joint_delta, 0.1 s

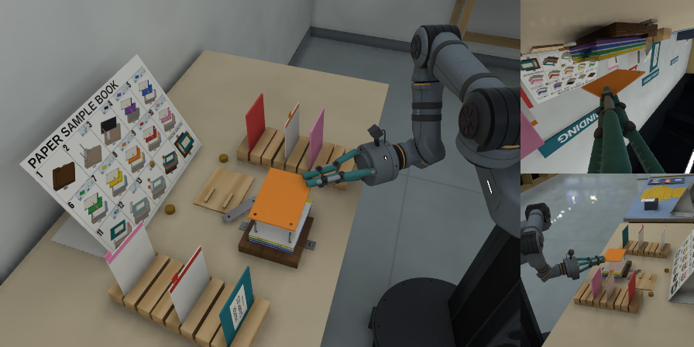R joints -34 113 88 126 51 96 -96, 495 30 120, 91 42 -4, -37 75 -55, 10. Torso joints 845. Base. Camera 514 709 832, 9 -69 -72, -99 -13 0

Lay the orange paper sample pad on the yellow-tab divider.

R501499506494499501500490
